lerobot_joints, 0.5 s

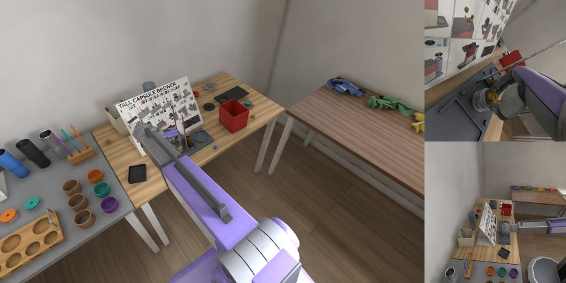R joints -4 76 201 -48 -82 81, 718 -98 73, -21 -21 -95, 31 -94 14, 18, tips 10 30 121, 24 62 122, 5 65 123, -8 29 68, -16 31 59. Torso joints 717. Base. Camera 23 129 894, 55 -36 -75, -55 -84 0
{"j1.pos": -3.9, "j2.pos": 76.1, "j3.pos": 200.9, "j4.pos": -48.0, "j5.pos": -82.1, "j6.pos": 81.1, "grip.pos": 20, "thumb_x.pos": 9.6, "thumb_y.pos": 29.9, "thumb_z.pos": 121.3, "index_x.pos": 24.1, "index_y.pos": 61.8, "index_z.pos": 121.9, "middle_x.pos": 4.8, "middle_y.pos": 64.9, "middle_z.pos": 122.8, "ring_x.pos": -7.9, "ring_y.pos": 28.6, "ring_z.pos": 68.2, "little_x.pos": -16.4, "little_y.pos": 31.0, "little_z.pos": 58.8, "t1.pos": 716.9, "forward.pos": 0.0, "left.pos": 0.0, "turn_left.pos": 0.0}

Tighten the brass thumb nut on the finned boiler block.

{"j1.pos": -3.2, "j2.pos": 76.9, "j3.pos": 248.4, "j4.pos": -44.3, "j5.pos": -96.2, "j6.pos": 92.9, "grip.pos": 1, "thumb_x.pos": 22.9, "thumb_y.pos": 67.0, "thumb_z.pos": 101.5, "index_x.pos": 21.0, "index_y.pos": 45.9, "index_z.pos": 116.3, "middle_x.pos": 5.1, "middle_y.pos": 44.5, "middle_z.pos": 112.6, "ring_x.pos": -7.8, "ring_y.pos": 28.4, "ring_z.pos": 62.4, "little_x.pos": -16.3, "little_y.pos": 31.0, "little_z.pos": 57.0, "t1.pos": 716.9, "forward.pos": -0.2, "left.pos": 0.2, "turn_left.pos": 0.0}
